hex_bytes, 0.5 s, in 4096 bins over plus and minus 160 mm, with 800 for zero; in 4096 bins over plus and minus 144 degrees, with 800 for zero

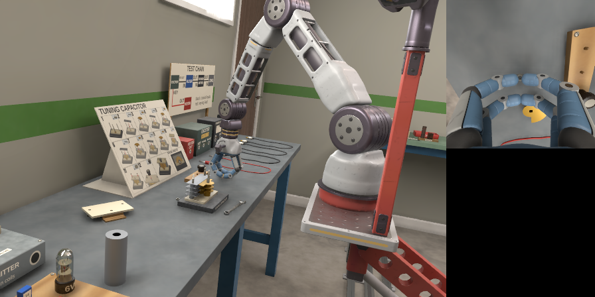R 47 415 1364, -1 100 1, -89 -1 45, 4, tips 18 -10 131, 18 10 132, -18 7 130, -18 -7 130. Base. Camera 442, 2 22 97, 100 -9 0

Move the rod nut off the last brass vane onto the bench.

84F7DB9417FF7FE7E9FFF800800800800800800800800800800800800800800800
